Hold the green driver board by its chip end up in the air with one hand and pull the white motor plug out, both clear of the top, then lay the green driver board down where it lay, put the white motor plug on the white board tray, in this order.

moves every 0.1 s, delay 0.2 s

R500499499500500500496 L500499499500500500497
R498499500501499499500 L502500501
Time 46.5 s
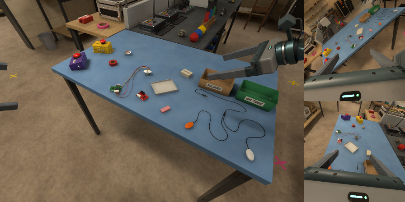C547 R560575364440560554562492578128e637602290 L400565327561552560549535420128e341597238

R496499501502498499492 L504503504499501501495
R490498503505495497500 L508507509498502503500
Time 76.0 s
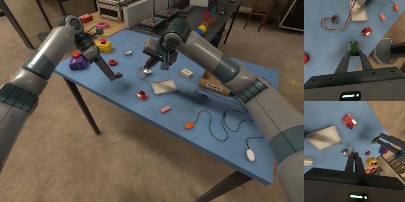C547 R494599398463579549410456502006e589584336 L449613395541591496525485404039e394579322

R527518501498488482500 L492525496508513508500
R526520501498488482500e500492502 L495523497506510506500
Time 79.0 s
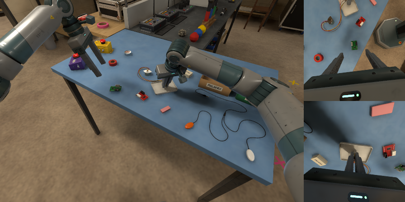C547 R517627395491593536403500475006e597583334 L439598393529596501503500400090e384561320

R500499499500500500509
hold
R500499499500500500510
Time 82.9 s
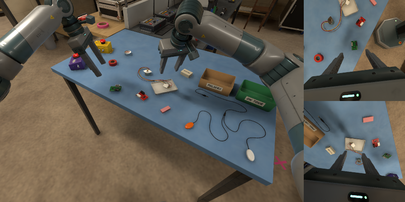C547 R518595386491593537403500475060e600563337 L439598393529596501503500400090e384561320

hold
hold
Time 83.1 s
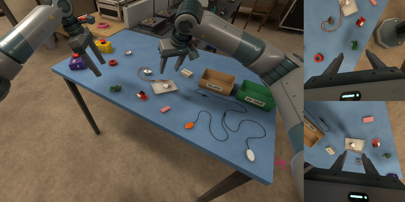C547 R518595386491593537403500475060e600564337 L439598393529596501503500400090e384561320

hold
hold
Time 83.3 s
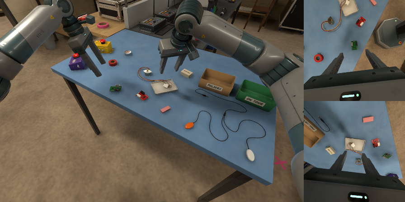C547 R518595386491593537403500475060e600564337 L439598393529596501503500400090e384561320

hold
hold
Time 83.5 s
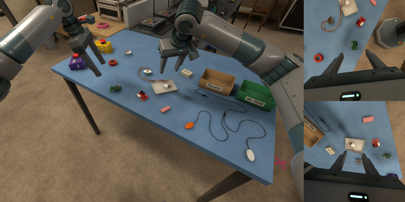C547 R518595386491593537403500475060e600564337 L439598393529596501503500400090e384561320

hold
hold
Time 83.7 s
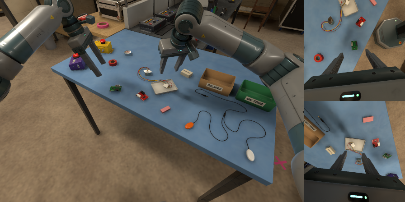C547 R518595386491593537403500475060e600564337 L439598393529596501503500400090e384561320

hold
hold
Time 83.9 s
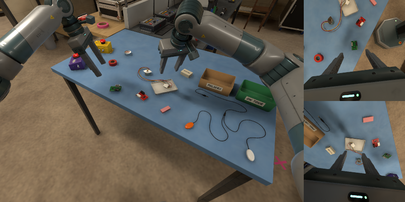C547 R518595386491593537403500475060e600564337 L439598393529596501503500400090e384561320

hold
hold
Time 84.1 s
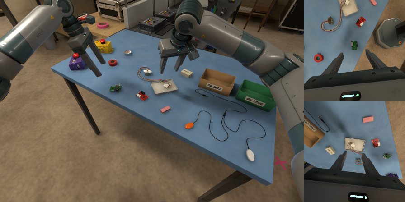C547 R518595386491593537403500475060e600563337 L439598393529596501503500400090e384561320

hold
hold
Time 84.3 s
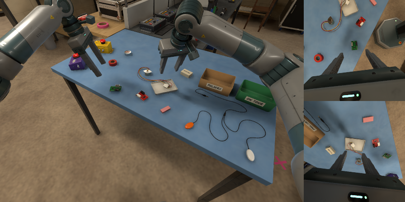C547 R518595386491593537403500475060e600563337 L439598393529596501503500400090e384561320

hold
hold
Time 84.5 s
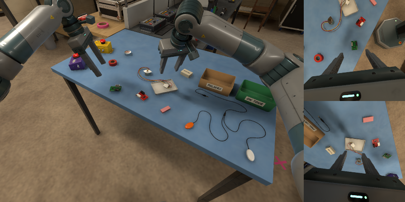C547 R518595386491593537403500475060e600563337 L439598393529596501503500400090e384561320

hold
hold
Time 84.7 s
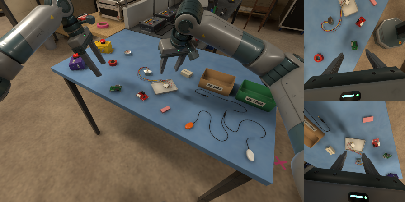C547 R518595386491593537403500475060e600563337 L439598393529596501503500400090e384561320

hold
hold
